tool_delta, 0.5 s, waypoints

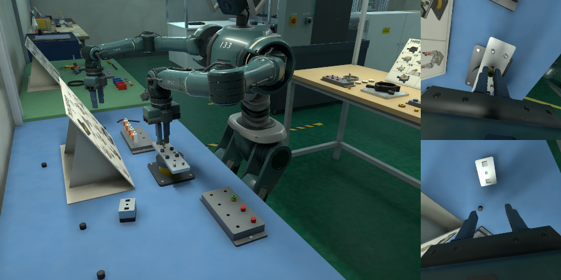R -478 450 1357, 0 100 -1, 9 1 100, 58. L -154 459 999, -1 100 0, 84 0 54, 13. Base. Camera 556, 0 42 91, 100 -1 0

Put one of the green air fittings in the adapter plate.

R500500500 L500504514501499500487 B500500500
